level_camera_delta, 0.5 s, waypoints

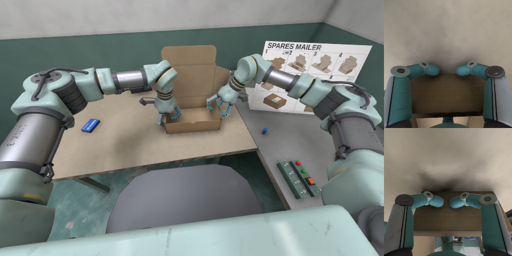R 111 457 459, -42 91 -3, -38 -21 -90, 21, tips 0 -18 128, 12 5 126, -20 12 129. L -123 477 425, -12 99 4, -61 -11 79, 37, tips 0 26 132, 23 -13 133, -23 -13 132. Base. Head -6 52. Camera 482, 0 79 62, 100 0 0

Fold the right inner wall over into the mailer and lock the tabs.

R501508500500500499479t500510497i490496496m519489492 L500508500499500501509t500500501i500499500m488494507 B500500499 E499500
